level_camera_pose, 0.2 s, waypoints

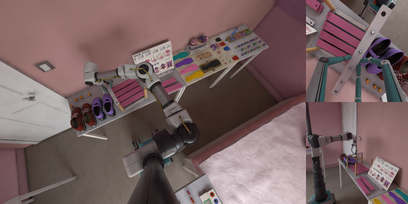R -386 932 475, 3 100 2, -84 4 -55, 23, tips 0 -26 199, 8 11 196, -8 11 196. Base. Camera 1171, 0 93 36, 100 0 0
R403733369503600502416504445023t500500500i500500500m500500500 B500500500

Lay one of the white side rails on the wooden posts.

R403736369504600502416504445008t500518495i494490496m507489496
